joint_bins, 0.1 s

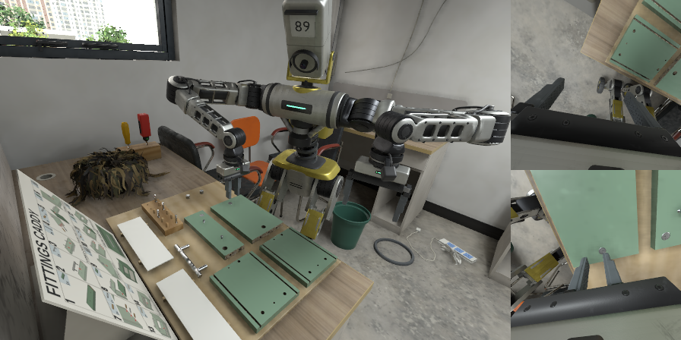R joints 98 34 -118 125 -99 67 16, 320 -111 60, 0 0 -100, 97 -26 0, 26. L joints 129 81 -123 126 -82 91 -137, 330 331 190, 0 0 -100, 0 -100 0, 110. Torso joints 355. Base. Camera 949 366 533, -77 -47 -43, -55 83 6

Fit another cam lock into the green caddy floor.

133 140 124 132 129 128 124 61 128 128 128 128 128 128 128 255 128 128 128 128
